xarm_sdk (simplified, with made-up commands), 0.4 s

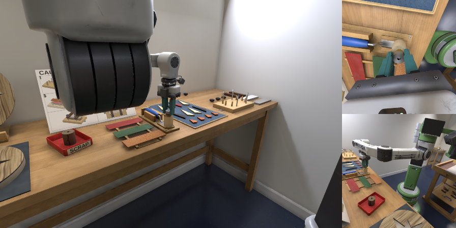R 385 -533 92, 0 0 -100, -96 29 0, 28. Base. Camera 176 213 367, 24 -91 -35, -97 -26 2
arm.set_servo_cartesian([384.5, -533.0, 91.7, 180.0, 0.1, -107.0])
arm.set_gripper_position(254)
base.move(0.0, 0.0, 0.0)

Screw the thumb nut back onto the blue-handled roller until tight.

arm.set_servo_cartesian([384.6, -533.0, 91.7, 180.0, 0.0, -108.4])
arm.set_gripper_position(361)
base.move(0.2, -0.1, 0.0)
